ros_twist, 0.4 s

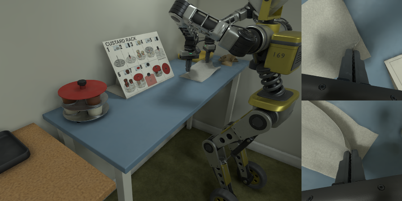R 436 -147 51, 0 0 -100, 79 -61 0, 2. L 408 98 50, 0 0 -100, 53 85 0, 2. Base. Camera -344 1077 463, 66 -59 -46, -66 -75 0

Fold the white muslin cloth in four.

right_twist: {linear: {x: 0.010, y: 0.002, z: -0.028}, angular: {x: 0.00, y: 0.00, z: 0.00}}
right_gripper: {position: 0.000}
left_twist: {linear: {x: 0.013, y: 0.003, z: -0.026}, angular: {x: 0.00, y: 0.00, z: 0.00}}
left_gripper: {position: 0.000}
cmd_vel: {linear: {x: 0.000, y: 0.000}, angular: {z: 0.000}}
